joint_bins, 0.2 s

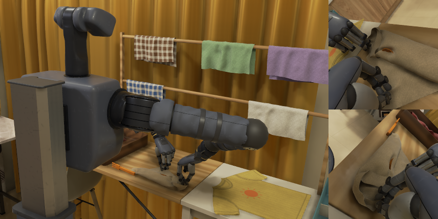R joints 72 68 -102 107 111 -41 -65, 412 -240 21, 0 0 -100, 8 100 0, 0, tips 16 45 122, 23 57 125, 6 53 124, -10 43 56, -22 42 51. L joints 71 5 -96 58 119 -62 -83, 490 -91 13, -2 -5 -100, 54 84 -5, 0, tips 17 -44 122, 23 -57 124, 6 -55 123, -10 -42 56, -22 -41 51. Torso joints 703. Base. Camera -715 -689 680, 86 43 -28, 46 -89 4

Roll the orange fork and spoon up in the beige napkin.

128 128 128 128 128 128 128 0 128 128 128 128 128 128 128 128 128 128 128 128 128 128 128 128 129 128 129 128 128 128 0 128 128 128 128 128 128 128 128 128 128 128 128 128 128 128 128 128 128 128
